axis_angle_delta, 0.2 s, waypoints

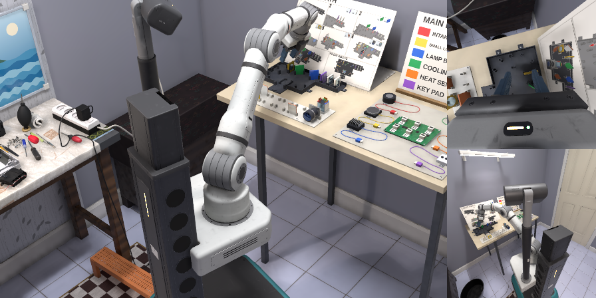R 622 409 879, -5 42 -91, 99 10 0, 44. Base. Camera -692 -1308 1968, 41 71 -57, 84 -54 -7

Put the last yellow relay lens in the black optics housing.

position: -8.0 -3.2 0.0; rotation: -0.01 0.00 -1.00 27.5; gripper: 4.5
base: 0.0 0.0 -0.1
